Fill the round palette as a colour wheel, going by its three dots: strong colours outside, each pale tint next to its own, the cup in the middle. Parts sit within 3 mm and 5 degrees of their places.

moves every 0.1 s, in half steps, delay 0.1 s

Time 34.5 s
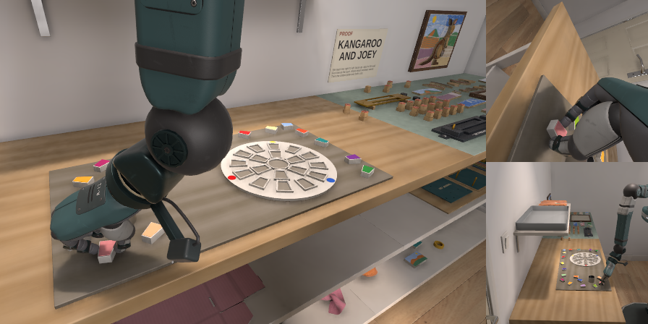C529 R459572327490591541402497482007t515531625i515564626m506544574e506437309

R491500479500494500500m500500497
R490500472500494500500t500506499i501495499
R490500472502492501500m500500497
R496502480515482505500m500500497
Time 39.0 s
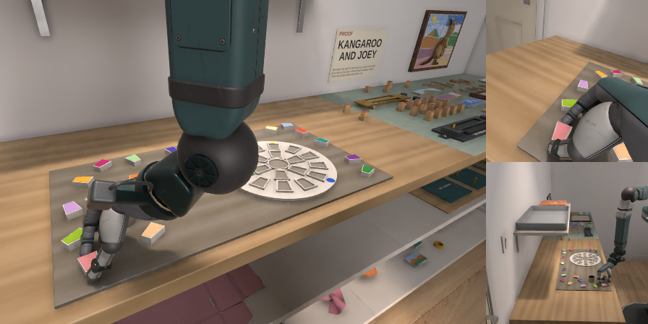C529 R456572322458586472440497580015t515526625i515569626m507544574e507442312

R496498499514482483500t500507498i501493498
R494498498526464473500m500500497
R493498496537446466500m500500497
R492498493544436467500m500500497
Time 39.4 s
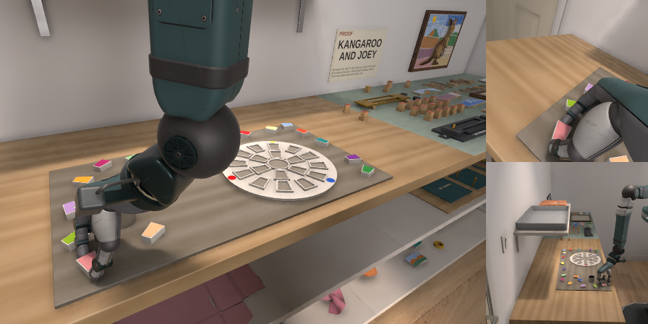C529 R456572321476595478426497567014t515527624i515568625m507544571e507439311

R492498493548432473500
R497500492550428480500m500500497
R498500490552428486500
R501502490555428495500
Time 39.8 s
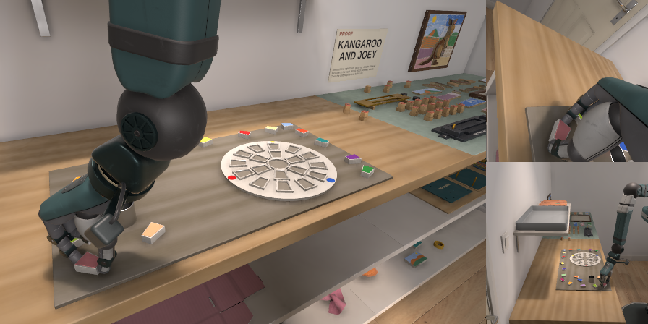C529 R456572321498600508402497522014t515527624i515567625m507544568e506435308

R504504490558430500500
R506506490562434508500
R506508490562442514500
R507508492551456515500
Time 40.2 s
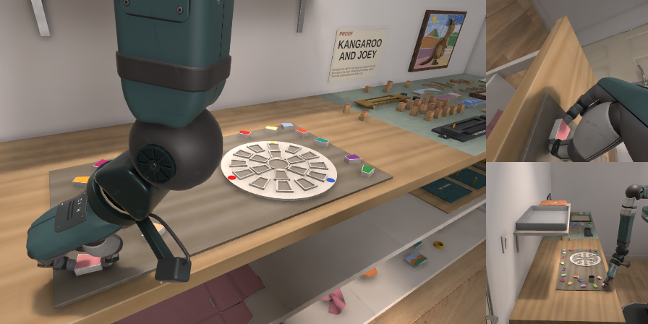C529 R456573321483588545404497472014t515527624i515567625m507544567e505438305

R507504495536472513500t501505499i500495499
R504502498519488509500t500502500i500498500
R502498501t500499500i500501500
R499486502502500501500t500497500i501503500
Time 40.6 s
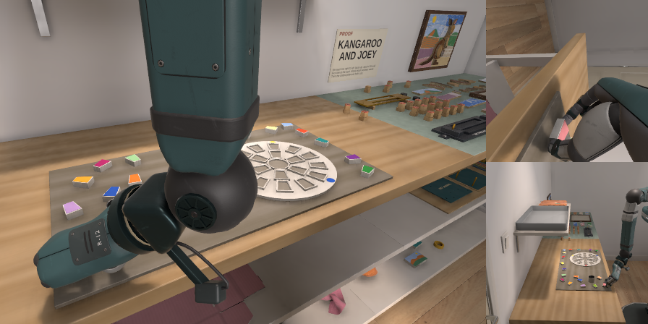C529 R456573320468574559411498455015t515526625i515568625m507544567e504444303

R500478500498500499500t500500499i501500500
R500478500493506496500
R499482502482512493500t500499500i499499500m500500503
R496484505468526488500t500499501i499500500m500500505
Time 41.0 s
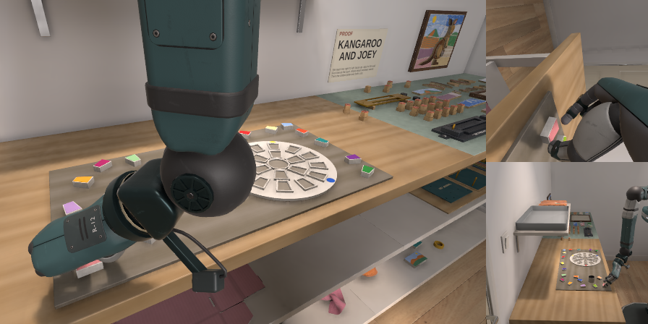C529 R456569320471577557410497457015t515526624i516569625m507544567e504440303

R498486506453540483500m500500506
R499488507441554486500m500500502
R499488507436568492500m499500502
R501490508435576499500m499500502
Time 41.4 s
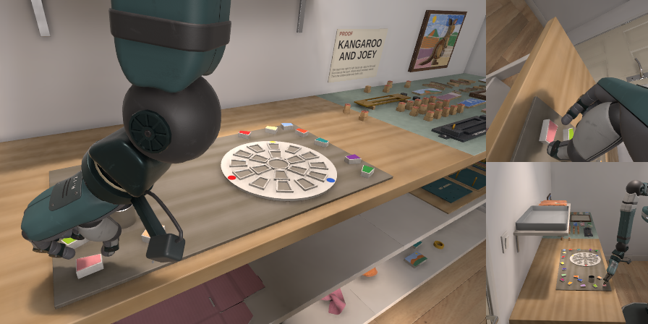C529 R456567320493595532401496489017t515524625i515569625m507544572e506432305

R505494510438580507500
R508496509440582517500
R512500508442582527500m500500501
R515504505446578538500
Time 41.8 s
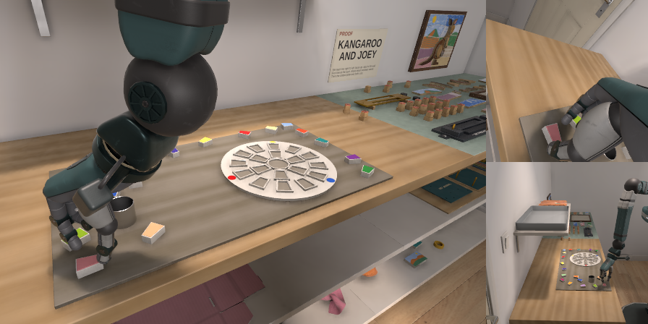C529 R457566320491599490411497546017t515524625i515569625m506543574e508429309

R516506503449572546500
R516508503455558549500
R514510502465546546500
R510514501476530537500
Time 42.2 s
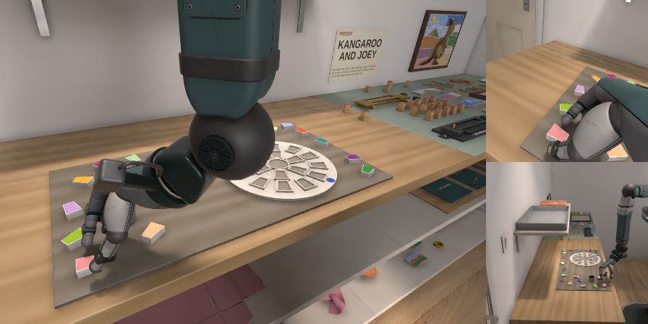C529 R459567320452583471444497583016t515524625i515569625m506543574e507436311

R506514500485518527500
R503508500
hold
R500500500500500500500
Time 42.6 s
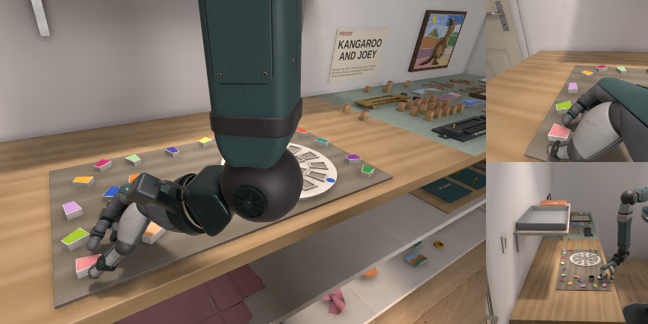C529 R459568320436571469454497589017t515524625i515569625m506543574e507446312

hold
R499500502
R486504507
R477510512
R482516508
R495518503t500507499i500495500
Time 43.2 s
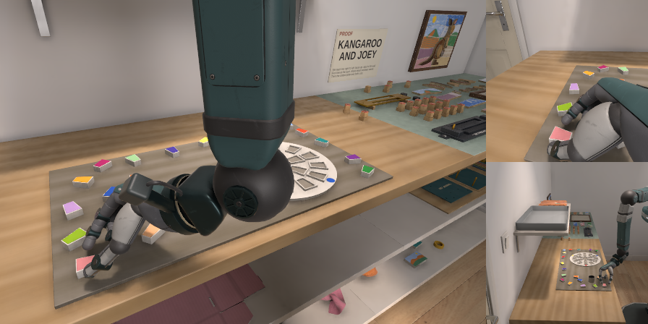C529 R457569321436571469454497589017t515524625i515569625m506543574e507447312

R502514501
R502508501i500495500
Rt500504500i500495500
Ri500495500
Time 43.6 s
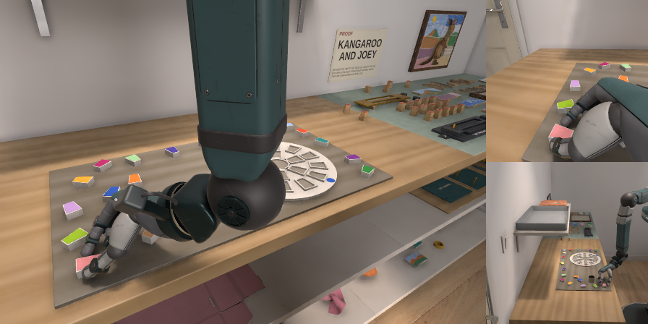C529 R456572321436571469454497589009t515530624i515565625m506543574e507450312

Rt500499500i500498499
R500500500501498498500t501503499i501495498m500500499
R497500500509490484500t501504498m500500497
R494496500518478470500t501506498
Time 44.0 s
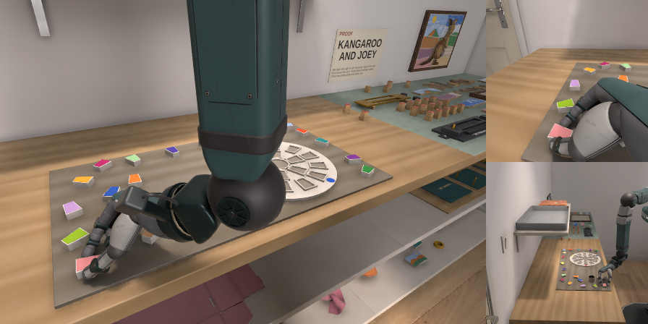C529 R456572322437571470454497589008t515530624i515563625m506543574e507450312

R491494498530464457500t499506499m500500497
R490494496540448450500i500496499m500500497
R490494496545440454500t499505499m500500497
R491496495545434460500m500500497
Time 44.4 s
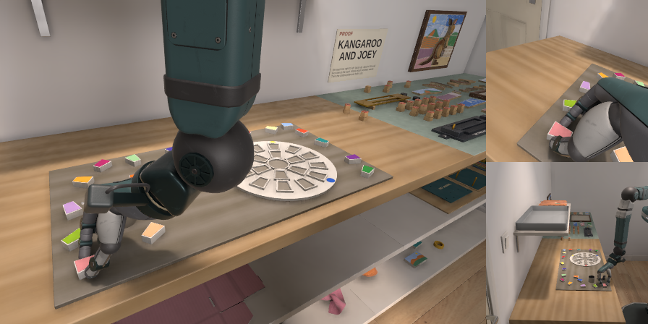C529 R456573321466591474433496574007t516531624i516563625m506544570e507440311

R492498493546432468500
R494500492547434477500i501495499m500501498
R495500493539444486500
R498498493529460491500
